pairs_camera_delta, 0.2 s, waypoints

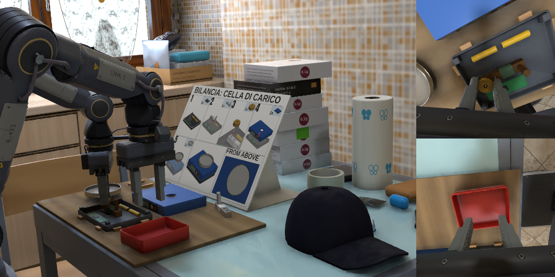R -120 120 1224, 5 98 20, -82 16 -55, 40. L -249 144 1441, 6 98 20, 8 20 -98, 23. Base. Camera 465, -5 -98 -20

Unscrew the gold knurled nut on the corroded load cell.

R: position x=+0 y=+0 z=+0 | L: position x=+0 y=+0 z=+1 rotation rx=-0.1 ry=-1.6 rz=-0.3 grip=+10 | base forward=+0 left=+0 turn_left=+0.0
